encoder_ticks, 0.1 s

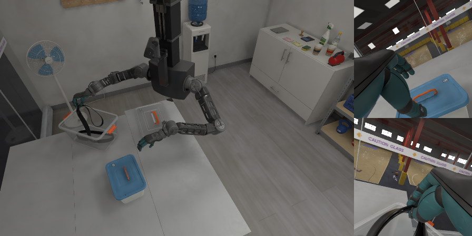R joints 6 64 7 122 17 -86 77, 534 -521 1113, 45 -17 -88, 48 -78 40, 3, tips 8 35 124, 20 51 125, 1 55 127, -12 45 121. L joints 34 48 -32 117 52 -46 18, 578 131 1063, 35 -37 -86, -74 45 -50, 72, tips 15 -3 124, 21 -90 126, 4 -90 125, -13 -91 122. Torso joints 358. Base. Camera 1220 765 2159, -62 -37 -70, -49 87 -3
2122,2778,2131,3435,2238,1069,2929,3,8,35,124,20,51,125,1,55,127,-12,45,121,2435,2593,1679,3384,2641,1525,2249,72,15,-3,124,21,-90,126,4,-90,125,-13,-91,122,358,0,0,2048

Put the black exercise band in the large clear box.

2076,2751,2126,3411,2230,1104,2941,0,20,73,105,19,33,115,5,41,119,-11,43,120,2435,2593,1679,3384,2641,1525,2249,72,15,-3,124,21,-90,126,4,-90,125,-13,-91,122,358,0,0,2048
